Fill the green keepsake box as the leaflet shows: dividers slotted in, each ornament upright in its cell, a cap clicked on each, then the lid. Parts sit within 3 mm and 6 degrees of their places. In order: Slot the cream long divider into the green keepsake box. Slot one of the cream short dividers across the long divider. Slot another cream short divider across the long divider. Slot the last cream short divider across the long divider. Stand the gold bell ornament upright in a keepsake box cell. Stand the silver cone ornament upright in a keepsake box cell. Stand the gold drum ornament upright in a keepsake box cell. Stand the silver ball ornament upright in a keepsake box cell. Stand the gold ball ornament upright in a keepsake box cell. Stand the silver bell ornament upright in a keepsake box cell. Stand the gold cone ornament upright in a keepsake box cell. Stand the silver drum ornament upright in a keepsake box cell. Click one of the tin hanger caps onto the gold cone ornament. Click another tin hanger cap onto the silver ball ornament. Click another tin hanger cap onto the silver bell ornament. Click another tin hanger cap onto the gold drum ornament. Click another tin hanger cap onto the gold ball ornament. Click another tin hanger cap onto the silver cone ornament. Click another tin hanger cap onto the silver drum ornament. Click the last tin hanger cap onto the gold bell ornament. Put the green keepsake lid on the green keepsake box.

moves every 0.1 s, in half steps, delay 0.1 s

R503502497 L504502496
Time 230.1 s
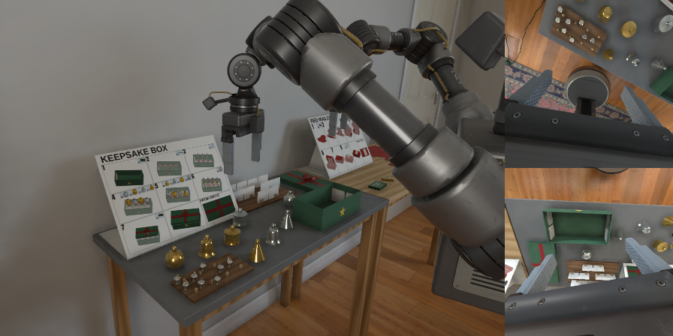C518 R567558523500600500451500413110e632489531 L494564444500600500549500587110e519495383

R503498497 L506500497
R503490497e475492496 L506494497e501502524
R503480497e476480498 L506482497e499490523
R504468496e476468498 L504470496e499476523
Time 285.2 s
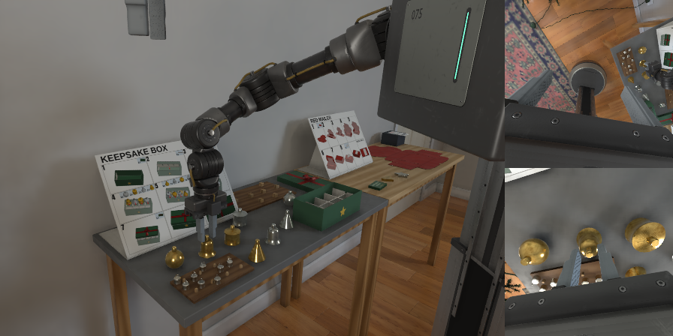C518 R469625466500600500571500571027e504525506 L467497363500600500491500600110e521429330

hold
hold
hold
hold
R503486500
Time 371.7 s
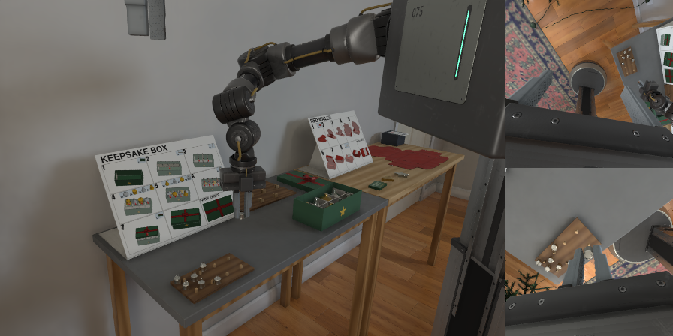C518 R496603461499600500596501526016e504510516 L467497363500600500491500600110e520429329

R581508592500514500500
R579508590501514499500
R579508590501514499500
R581508592499516499500
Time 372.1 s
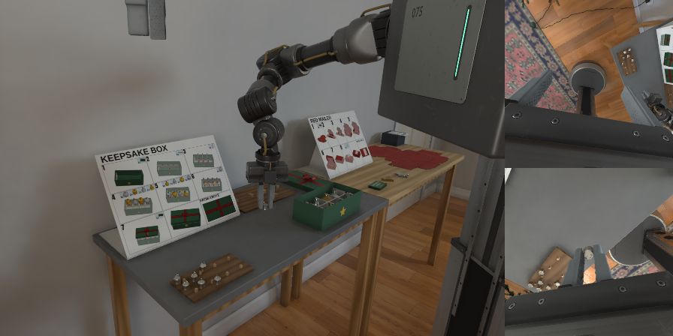C518 R512605480499600500599501517016e519510534 L467497363500600500491500600110e520429329

R581508592499516499500
R579508593500514500500
R579508590500514500500
R581508592500514500500
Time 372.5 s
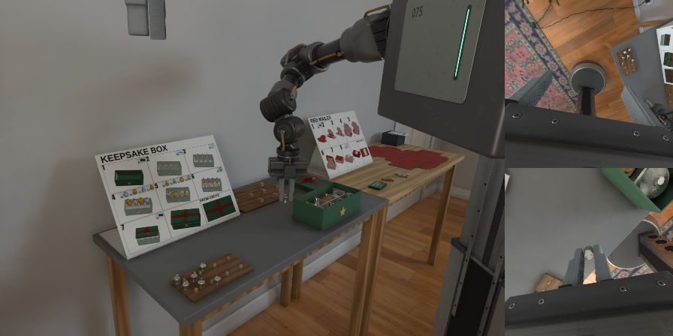C518 R528607498500600500600500506016e540507551 L467497363500600500491500600110e520429329

R581506592500516500500
R581506592500516500500
R579506590500514500500
R578508591499514501500
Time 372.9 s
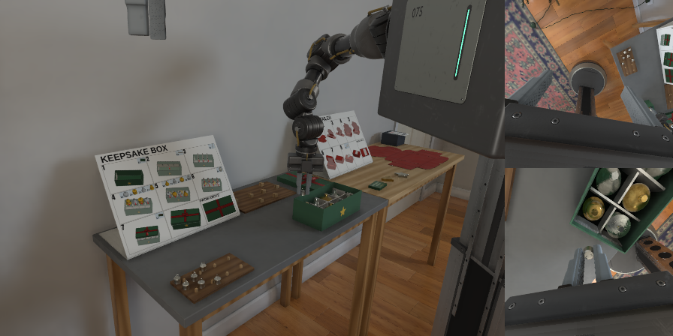C518 R544609517500600500600500496016e562498561 L467497363500600500491500600110e520429329

R578508591499514501500
R579506593501514501500
R579506590501514501500e559458505
R579506590501514501500
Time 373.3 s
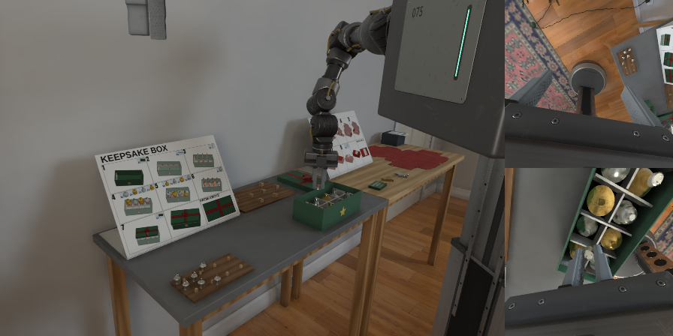C518 R560610535500600500599500486016e578487563 L467497363500600500491500600110e520429329

R575506586500514500500
R570506577500512500500
R551504557500510500500
R530502535500506500500
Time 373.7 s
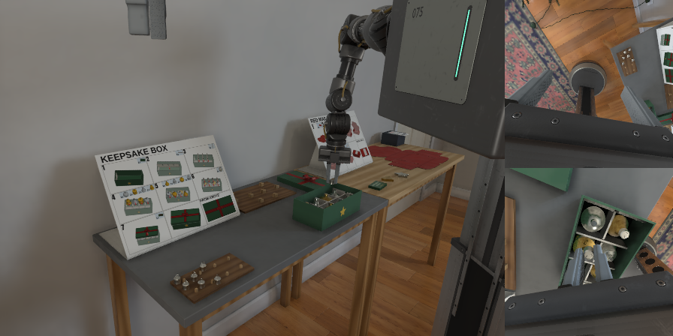C518 R575612553500600500597500477016e586481563 L467497363500600500491500600110e520429329

R515500516
hold
hold
hold
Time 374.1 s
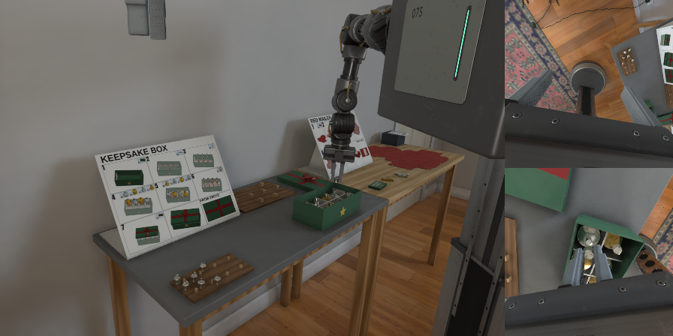C518 R579612558500600500597500474016e586480563 L467497363500600500491500600110e520429329

hold
R500510500
R499520501
R499534499
R499542499
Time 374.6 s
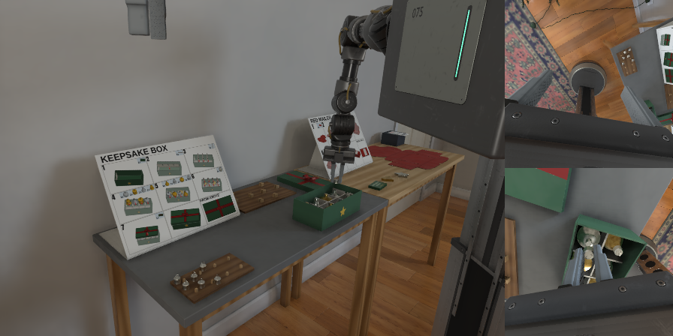C518 R579614558500600500597500474016e585482563 L467497363500600500491500600110e520429329

R499540499
R500528500
R501520499
R503516497
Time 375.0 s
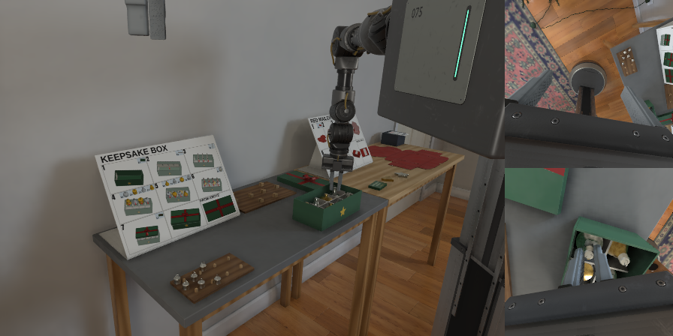C518 R579622558500600500597500474016e578489563 L467497363500600500491500600110e520429329

hold
hold
R500500500
R500494500500500500500e497494500 Le501500499
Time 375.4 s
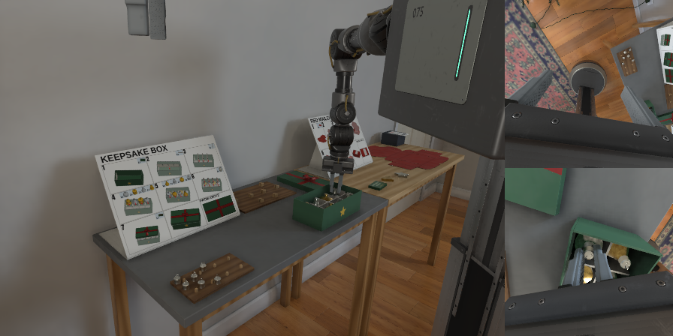C518 R579623557499600500597501474016e577491563 L467497362500600500491500600110e520429329

R500490500
R503486500
R499488499
hold
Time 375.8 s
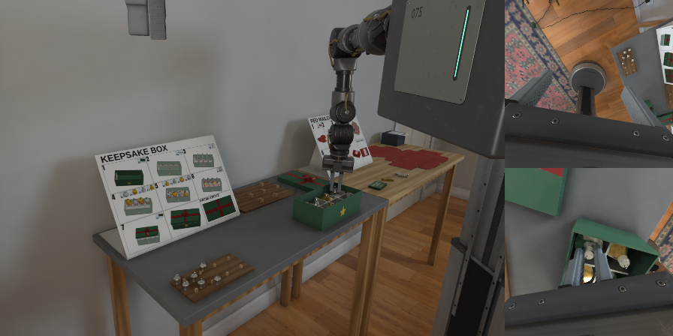C518 R579622558500600500597500474016e577489563 L467497363500600500491500600110e520429329

hold
hold
R501508499
R501514499
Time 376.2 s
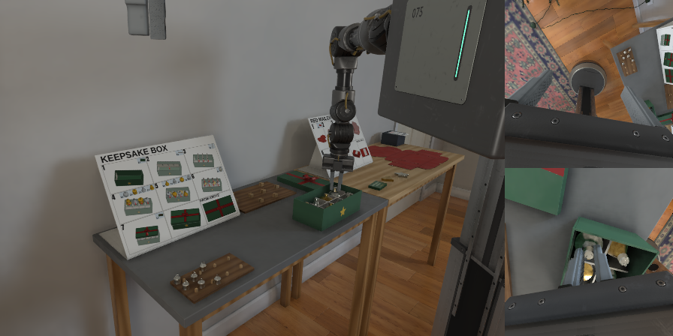C518 R579621558500600500597500474016e577489563 L467497363500600500491500600110e520429329

R501512499
R501504499500500500515
R501502499500500500508
hold
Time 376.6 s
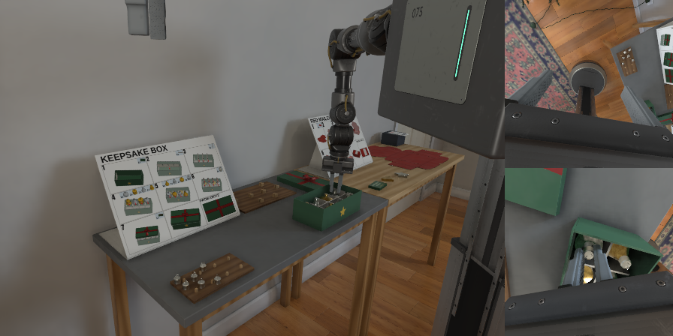C518 R579623558499600500597501474016e576491563 L467497363500600500491500600110e520429329

hold
hold
hold
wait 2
R500486500
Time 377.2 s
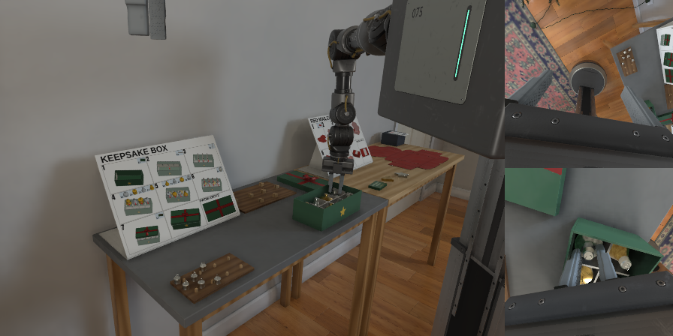C518 R579624558499600500597500474024e576491563 L467497363500600500491500600110e520429329

R500468500
R501438499
R496416493
R477414472
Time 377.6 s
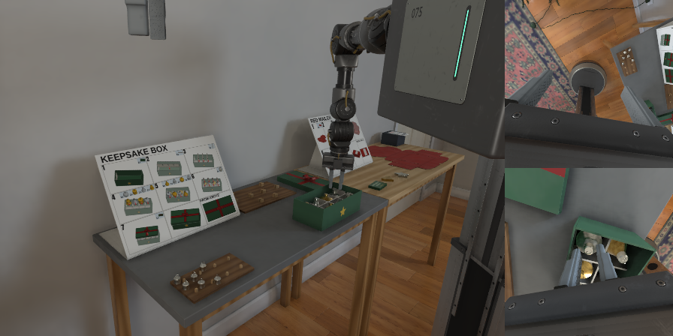C518 R579618558499600500597500474024e579485564 L467497363500600500491500600110e520429329

R453432448500502500500
R433464426
R420492418
R415506413
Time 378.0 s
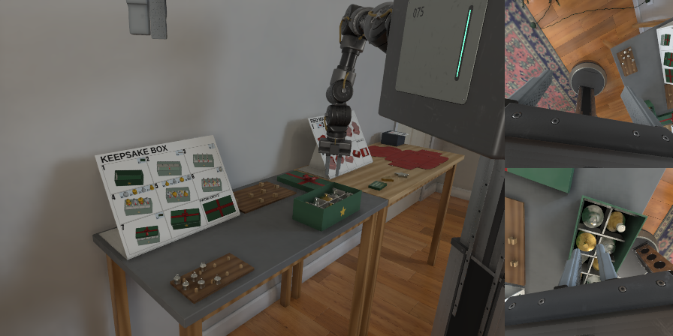C518 R571604549499600500596501473024e585474563 L468497362499600500491500600110e520429329

R415508413500502500500
R415508410
R416508408500502500500
R418506410
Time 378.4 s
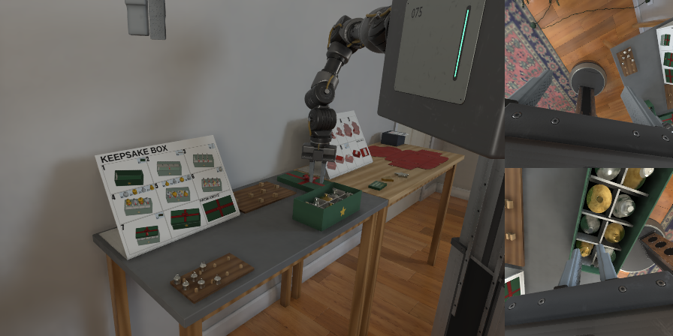C518 R554606532499600500596501472024e576485563 L467497363500600500491500600110e520429329

R416508411500502500500
R415508413
R415508413e399572460
R416506411500502500500
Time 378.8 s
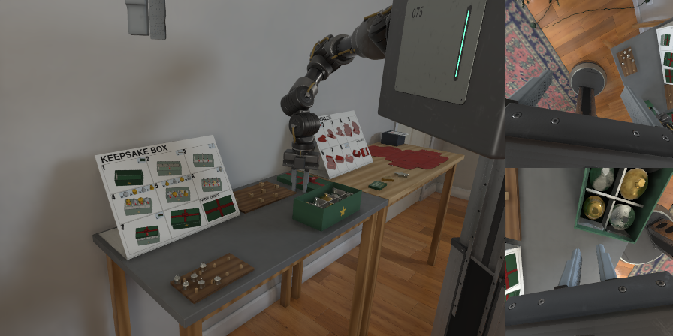C518 R537607514499600500596501471024e560502560 L467497363500600500491500600110e520429329

R418506413501502499500
R419508411
R416508408500502500500
R416506411
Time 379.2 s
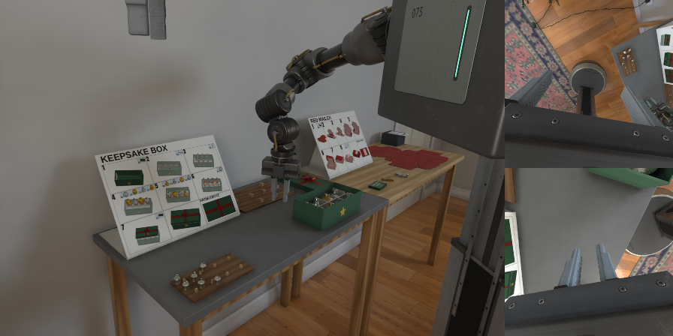C518 R519609496500600500595500470024e539514548 L467497363500600500491500600110e520429329

R418506413e405516419
R419506411e402498414
R418506413501502501500e408494408
R416506411e422502406
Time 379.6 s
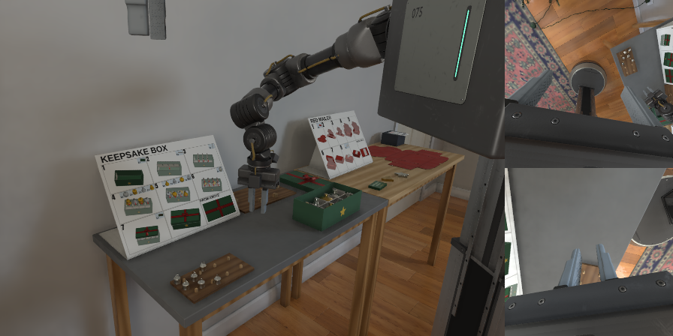C518 R505610481500600500595500469024e520518532 L467497363500600500491500600110e520429329

R418506413500502500500e435506408
R418506413
R418506413
R423506418501502501500
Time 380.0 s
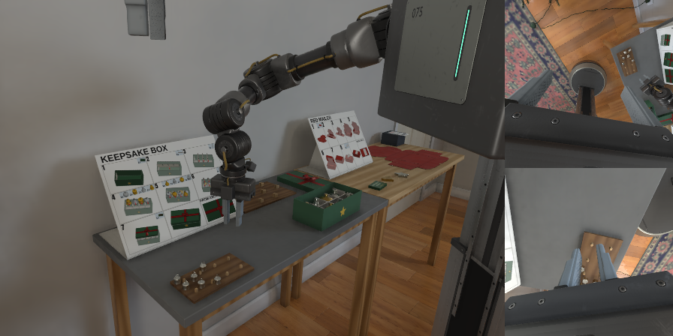C518 R485612461500600500595500468024e506519513 L467497363500600500491500600110e520429329

R431506427
R448504445
R467500465499500501500
R485500484
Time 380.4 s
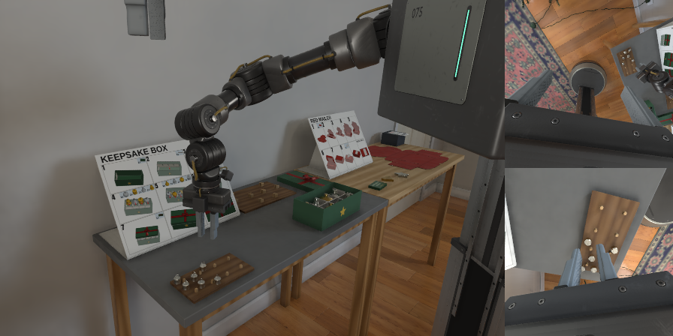C518 R471613447500600501594500467024e498520495 L467497363500600500491500600110e520429329

hold
hold
R501498499
hold
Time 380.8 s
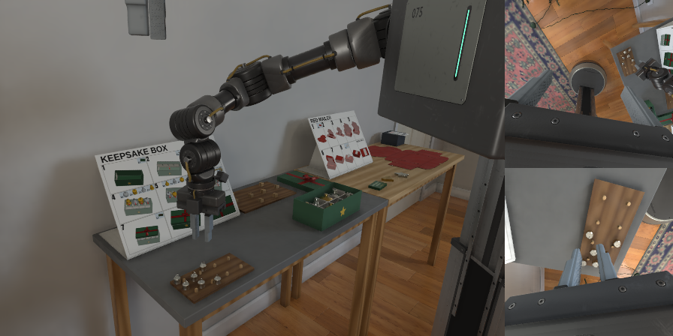C518 R469613445500600500594500467024e497520492 L467497363500600500491500600110e520429329

R500506497
R501518499
R503538500
R503562500
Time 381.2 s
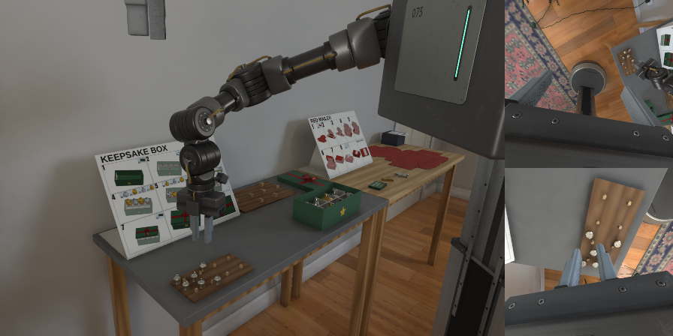C518 R469615444500600500594500467024e498521492 L467497363500600500491500600110e520429329

R503576500
R501576499
R500562500
R501542499
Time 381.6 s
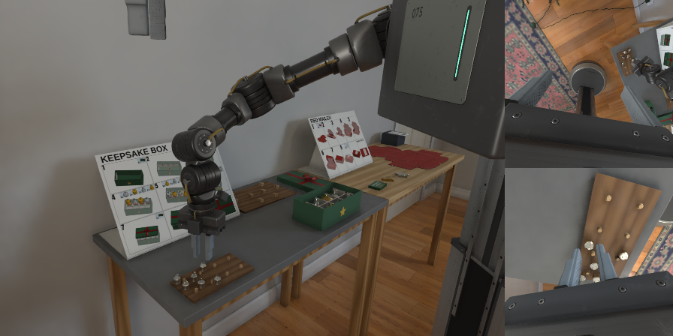C518 R469628445500600500594500467024e500529487 L467497363500600500491500600110e520429329

R500522500
hold
hold
hold
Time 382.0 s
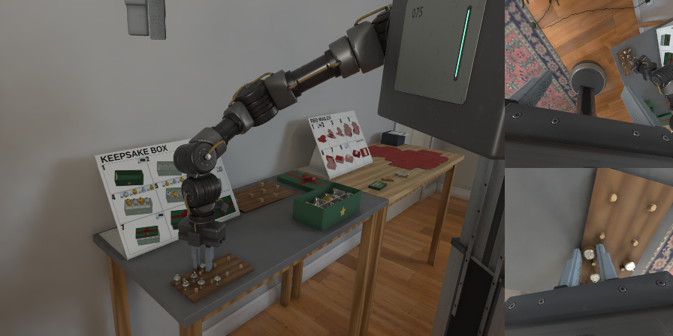C518 R469634445500600500594500467024e501532485 L467497363500600500491500600110e520429329

R500500500500500500476
hold
R501500499
R501500499
hold
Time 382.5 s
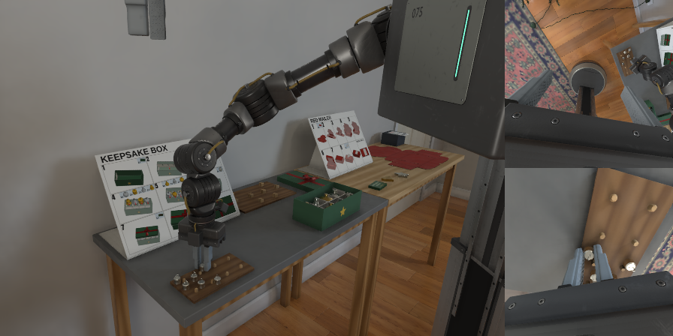C518 R469634445500600500594500467016e501532485 L467497363500600500491500600110e520429329

hold
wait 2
R501486499
R501468499
R501438501e485462525
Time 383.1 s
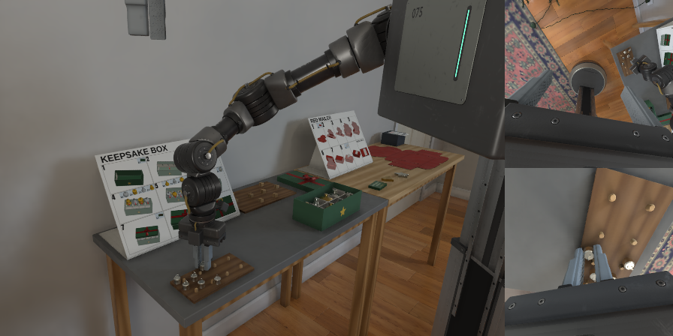C518 R469634444500600500594500467016e501532485 L467497363500600500491500600110e520429329

R507414504e483450538
R522400518e490444556
R541404532500496500500e495438571
R564428553501490499500e507444584
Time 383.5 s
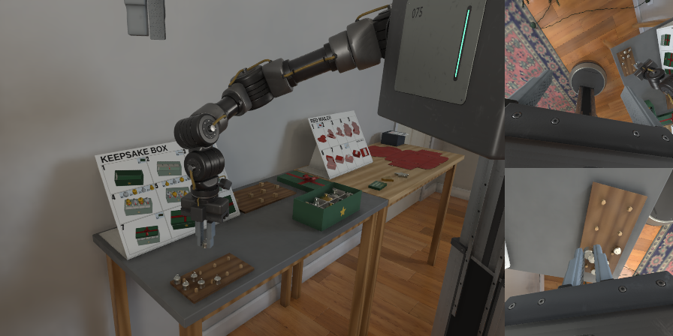C518 R471618446499600500594501467016e499523493 L467497363500600500491500600110e520429329

R583456570501486499500e523462591
R594482579500486497500
R597496579500486497500
R597504579500486497500
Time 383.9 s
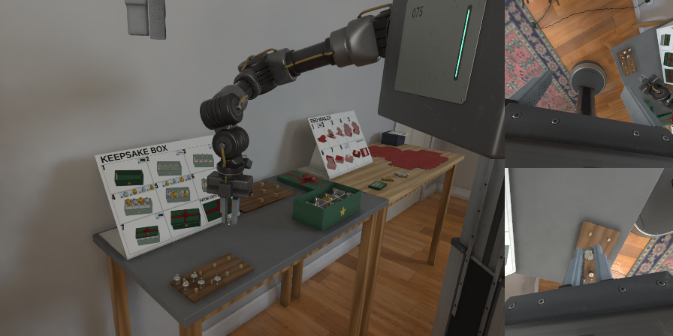C518 R486608458499600500597501475016e503515511 L467497363500600500491500600110e520429329

R594504576500486500500
R595506578500486500500
R594504576500486500500
R595504578501486499500
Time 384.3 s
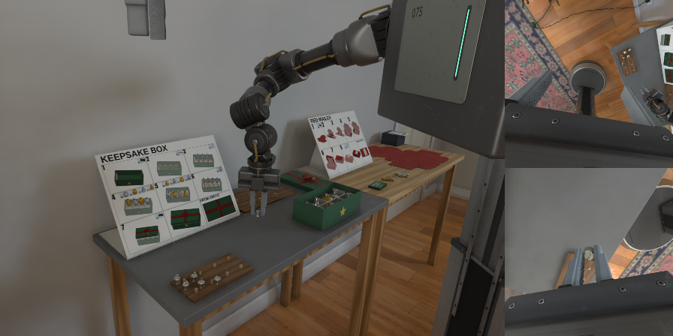C518 R507609476499600500599501486016e515515529 L467497363500600500491500600110e520429329

R594504576501486499500
R591504576500486500500
R592504578500488500500
R594504579500488500500
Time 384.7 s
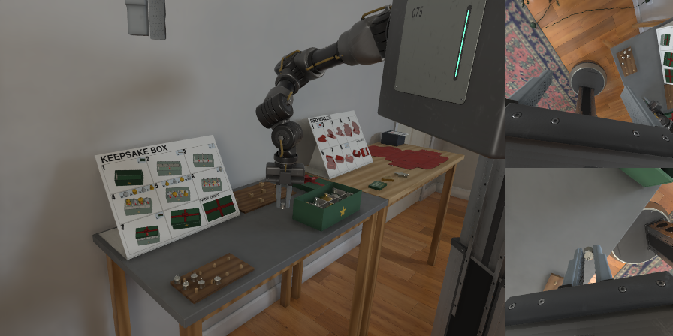C518 R526610492499600500600501495016e532513544 L467497363500600500491500600110e520429329

R594504576500486500500
R595504578499486499500
R594502576500486500500
R594502576500486500500
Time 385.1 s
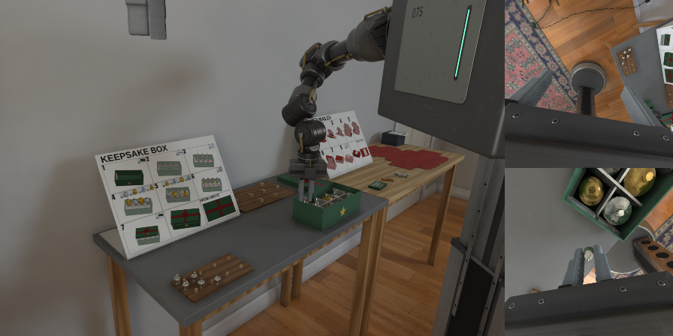C518 R545611507500600500600500505016e553506557 L467497363500600500491500600110e520429329

R594502576499486501500
R594504579499486501500
R591502576500486500500
R586502573500488500500
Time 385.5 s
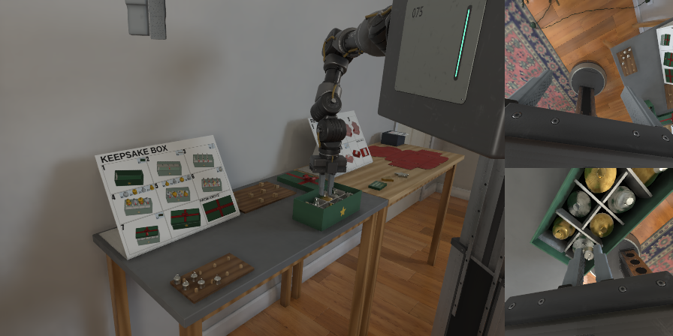C518 R564612523500600500599500514016e572493563 L467497363500600500491500600110e520429329

R577502565500488500500
R559502548
R537502531500494500500
R518500516e513494502
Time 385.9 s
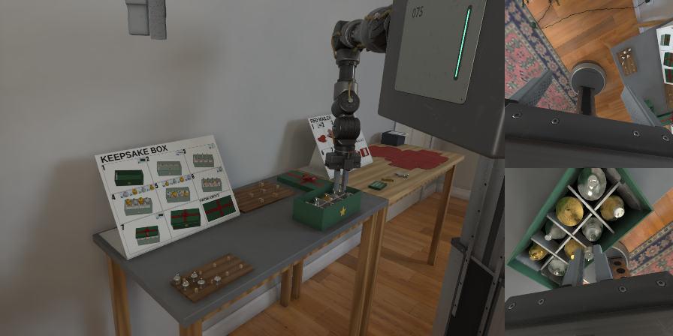C518 R578612535500600500598500521016e579485563 L467497363500600500491500600110e520429329

hold
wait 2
R500500497
hold
hold
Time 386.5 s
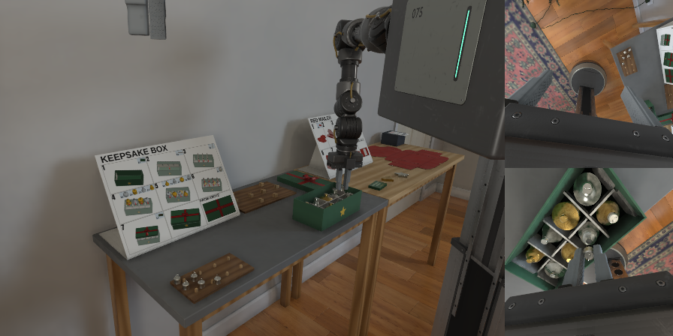C518 R579612536500600500598500522016e580484564 L467497363500600500491500600110e520429329

R500500497
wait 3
R501508501
R501520504
R501536504
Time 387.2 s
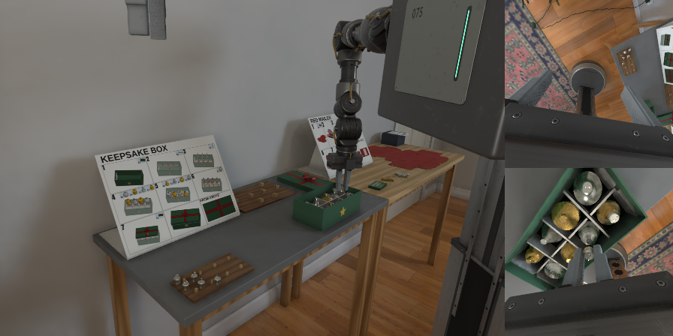C518 R579613536500600500598500522016e580485564 L467497363500600500491500600110e520429329

R501544501
R500540500
R500528500
R500520497
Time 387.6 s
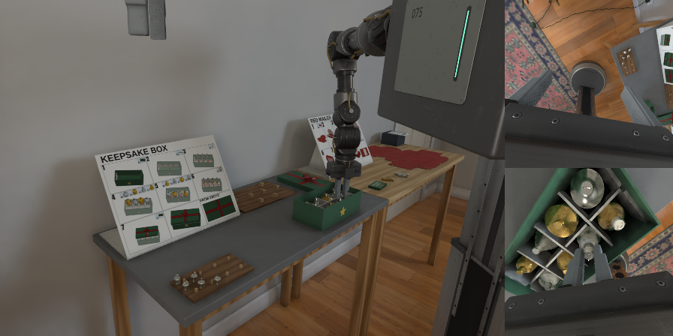C518 R579621537500600500598500522016e575492563 L467497363500600500491500600110e520429329

R501516499
hold
hold
R501500499
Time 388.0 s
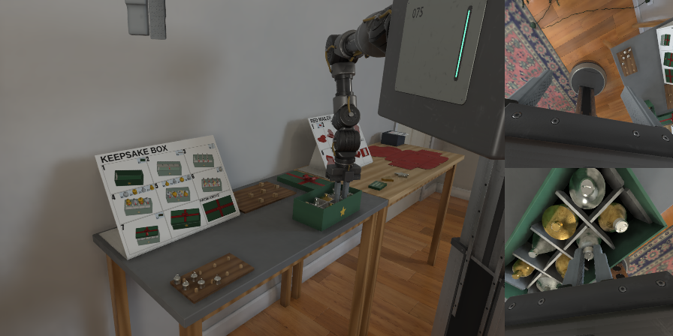C518 R579623537500600500598500522016e574495563 L467497363500600500491500600110e520429329

R501494499
R501488499
R500486500
R500490497
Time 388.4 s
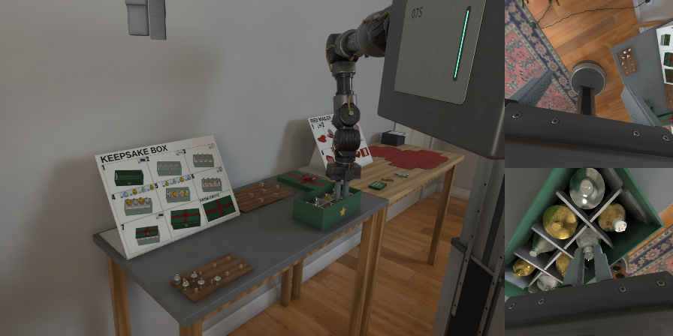C518 R579622537500600500598500522016e574494563 L467497363500600500491500600110e520429329

hold
hold
hold
hold
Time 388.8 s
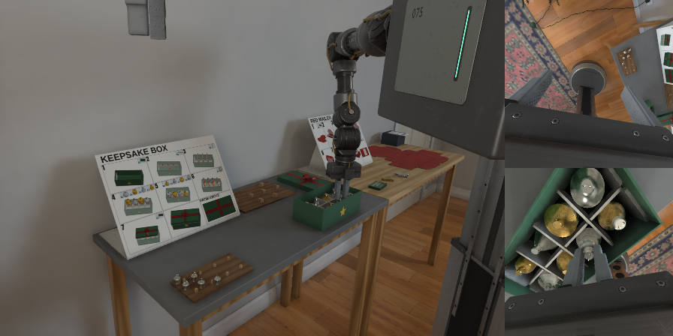C518 R579621536500600500598500522016e575493563 L467497363500600500491500600110e520429329

hold
R501498501
hold
R501498501
hold
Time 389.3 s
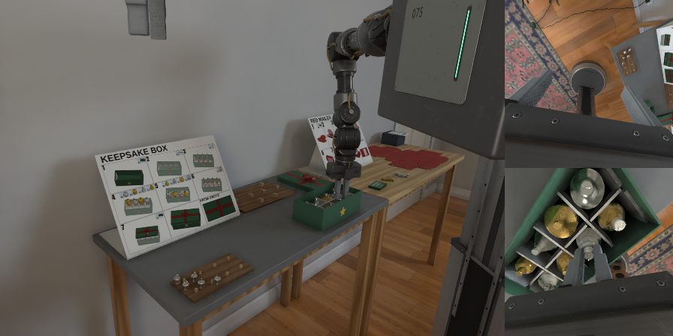C518 R579621537500600500598500522016e575493563 L467497363500600500491500600110e520429329

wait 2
R501508499
R500514497
R500512497
R500504497500500503515
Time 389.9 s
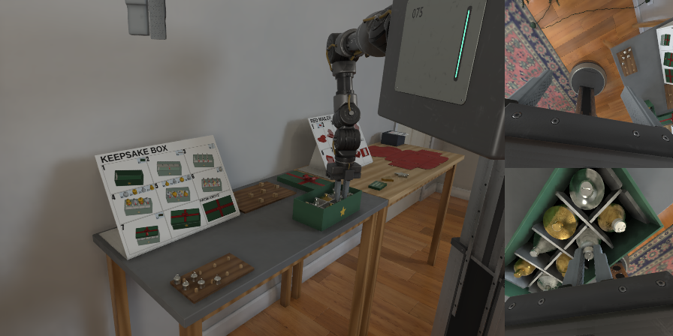C518 R579623537500600500598500522016e574495563 L467497363500600500491500600110e520429329

R501500499501500501508
R501500499500500500500
hold
hold
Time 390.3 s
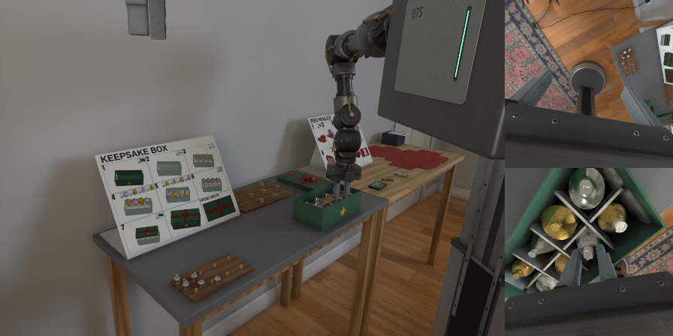C518 R579623537500600500598500522024e574495563 L467497363500600500491500600110e520429329

hold
hold
R500486500
R500468500
R501438499
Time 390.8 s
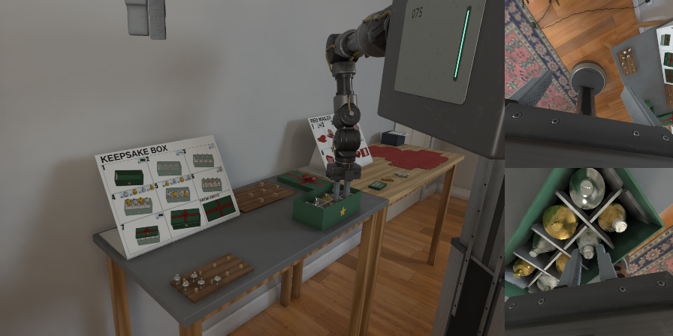C518 R579622537500600500598500522024e574495563 L467497363500600500491500600110e520429329

R499416493500498500500
R480416475500490500500
R458432452500480500500
R436464429500472500500
